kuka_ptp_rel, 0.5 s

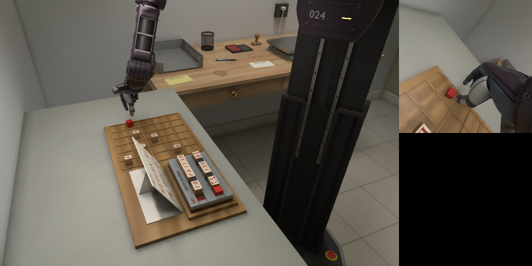R joints 65 79 -125 87 -130 58 -29, 242 -558 74, 0 0 -100, -38 -92 0, 16, tips 12 19 104, 13 59 105, 5 36 62, -9 34 55, -18 33 50. Torso joints 820. Base. Camera 874 130 591, -70 -44 -56, -54 84 0

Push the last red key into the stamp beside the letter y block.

PTP_REL {A1 -4.86, A2 -5.86, A3 -0.44, A4 -6.97, A5 1.27, A6 -4.64, A7 2.73}
GRIP(15.9)
